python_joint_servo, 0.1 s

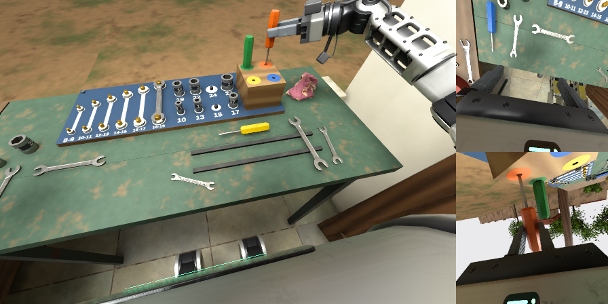R joints 65 52 -51 68 -47 57 -67, 616 -250 197, 48 83 -26, -86 50 0, 26. L joints 110 85 -82 111 103 -115 29, 328 406 216, 0 0 -100, 0 -100 0, 110. Torso joints 327. Base. Head -12 55. Camera 111 -15 389, 56 -12 -82, -21 -98 0
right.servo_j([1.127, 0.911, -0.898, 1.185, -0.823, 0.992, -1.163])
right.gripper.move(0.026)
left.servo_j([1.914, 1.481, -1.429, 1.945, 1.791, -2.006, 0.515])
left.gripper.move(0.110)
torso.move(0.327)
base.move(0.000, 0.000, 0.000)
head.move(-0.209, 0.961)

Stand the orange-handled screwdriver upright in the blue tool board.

right.servo_j([1.064, 0.898, -0.884, 1.169, -0.807, 0.977, -1.229])
right.gripper.move(0.000)
